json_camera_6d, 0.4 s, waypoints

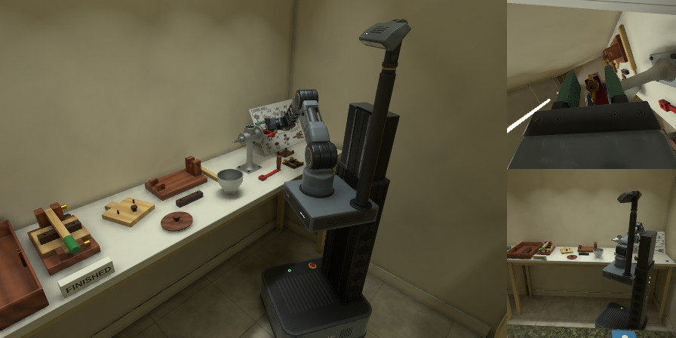R 28 -238 1732, -96 22 -17, 17 95 27, 42. Base. Camera 745, 2 -90 -44
{"arm": {"position": [0.028, -0.238, 1.732], "rotation": [-0.219, -0.233, 0.948, 0.168, 0.948, 0.272], "gripper": 0.042}, "base": [0.000, 0.000, 0.000]}

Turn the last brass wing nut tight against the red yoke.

{"arm": {"position": [0.027, -0.230, 1.758], "rotation": [-0.209, -0.232, 0.950, 0.176, 0.947, 0.269], "gripper": 0.042}, "base": [0.000, 0.000, 0.000]}
